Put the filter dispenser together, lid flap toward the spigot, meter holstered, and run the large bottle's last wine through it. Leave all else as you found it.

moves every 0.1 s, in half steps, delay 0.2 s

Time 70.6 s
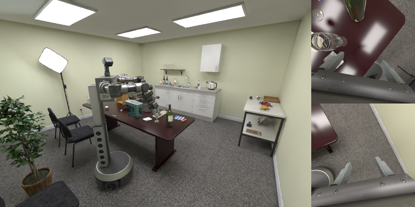C517 R504608523545589498553471420070e421543498 L490643677516599495471500404110e444548726

R503498508 L499502506500498500500 B501500492
B505500492
B510500485
B517500473
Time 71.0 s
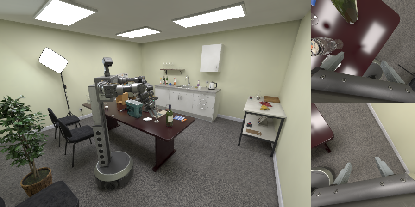C517 R499608517545589495549471418070e414543493 L492643671516599495467500406110e450549720

R503504495 L504500496 B523499463
R502504492 B530499453
B535498444
L502502496500502500500 B540498437
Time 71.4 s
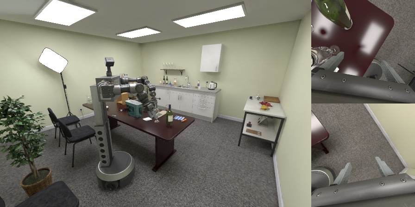C517 R495608502544589491541471414070e408543487 L503643657516599493458500409110e466548710

R501500498 B544497430
R499500497 B547497426
B550496420
B552496418
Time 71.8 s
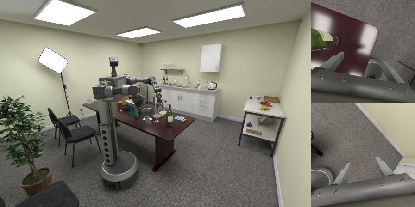C517 R483608475542589482524471407070e395543478 L522643625514598490441500419110e495549684

B553496416
B555496414
R498500499 B555495414
R497500501 L498498499 B554495415
